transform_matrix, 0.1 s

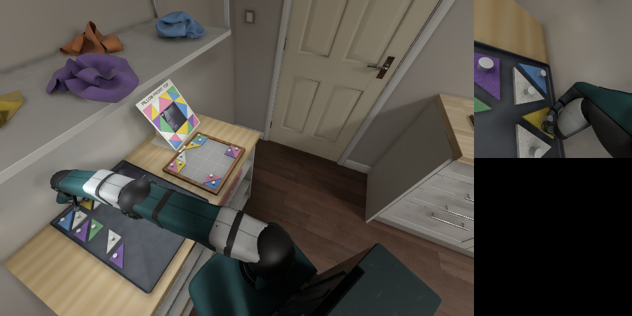R 701 458 29, 24 -25 -94, 45 89 -12, 4, tips 15 33 124, 16 59 125, 6 44 74. Base. Camera 4 129 769, 54 -37 -76, -56 -83 0
matrix: -0.862 0.446 0.240 0.701 0.390 0.887 -0.249 0.458 -0.324 -0.121 -0.938 0.029; gripper: 0.004; thumb: 0.015 0.033 0.124; index: 0.016 0.059 0.125; middle: 0.006 0.044 0.074
base: 0.000 0.000 0.000

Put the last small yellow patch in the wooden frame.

matrix: -0.862 0.446 0.240 0.700 0.390 0.887 -0.249 0.457 -0.324 -0.121 -0.938 0.031; gripper: 0.001; thumb: 0.015 0.036 0.124; index: 0.016 0.058 0.125; middle: 0.006 0.044 0.071
